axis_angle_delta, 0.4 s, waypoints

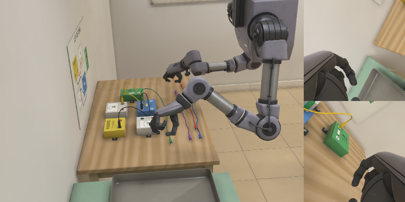R 354 -447 83, 4 -38 -92, 93 -33 17, 10, tips 15 29 109, 22 64 110, 5 43 74, -11 40 66, -27 38 59. L 460 362 205, 21 37 -90, -96 24 -12, 10, tips 15 -29 108, 22 -64 109, 5 -44 74, -11 -40 66, -27 -38 59. Base. Camera 505 1578 918, -1 -91 -42, -100 4 -6

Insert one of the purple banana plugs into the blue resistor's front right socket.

right position: -2.0 -1.6 -2.5; rotation: -0.86 0.31 0.40 12.0; thumb: 0.0 -0.1 0.0; index: 0.0 0.1 0.0; middle: 0.0 0.0 0.0; ring: 0.0 0.0 0.0; little: 0.0 0.0 0.1
left position: 0.0 0.0 0.0; rotation: 0.91 -0.33 0.24 0.1; gripper: 1.1; thumb: -0.1 0.1 0.0; index: 0.0 -0.1 0.0; middle: 0.0 0.0 0.0; ring: 0.0 0.0 -0.1; little: 0.0 0.0 0.0
base: 0.0 0.0 0.0
